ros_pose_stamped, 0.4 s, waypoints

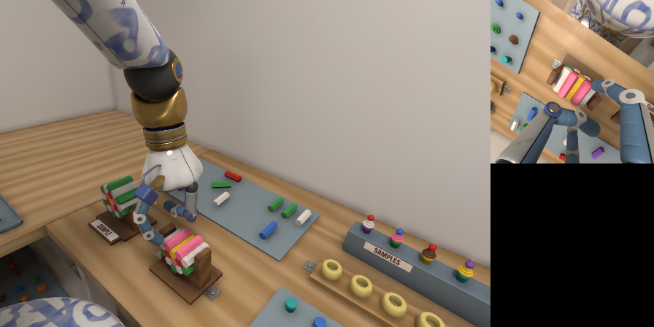R 362 4 922, -3 -17 -98, 14 97 -18, 58, tips 0 29 103, 36 21 147, -36 21 147. Base. Camera 81 -240 1252, 79 39 -48, 47 -88 7
pose: {position: {x: 0.3621, y: 0.0036, z: 0.9224}, orientation: {x: -0.072, y: -0.993, z: 0.088, w: 0.008}}
gripper: {position: 0.0583}
thumb: {thumb_x: 0.0000, thumb_y: 0.0287, thumb_z: 0.1028}
index: {index_x: 0.0359, index_y: 0.0209, index_z: 0.1467}
middle: {middle_x: -0.0355, middle_y: 0.0207, middle_z: 0.1469}
base: {forward: 0.0000, left: 0.0000, turn_left: 0.000}

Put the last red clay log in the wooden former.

pose: {position: {x: 0.4332, y: 0.0190, z: 0.9524}, orientation: {x: -0.254, y: -0.965, z: 0.068, w: 0.016}}
gripper: {position: 0.0582}
thumb: {thumb_x: 0.0000, thumb_y: 0.0287, thumb_z: 0.1019}
index: {index_x: 0.0357, index_y: 0.0212, index_z: 0.1476}
middle: {middle_x: -0.0353, middle_y: 0.0207, middle_z: 0.1469}
base: {forward: 0.0001, left: 0.0002, turn_left: 0.000}
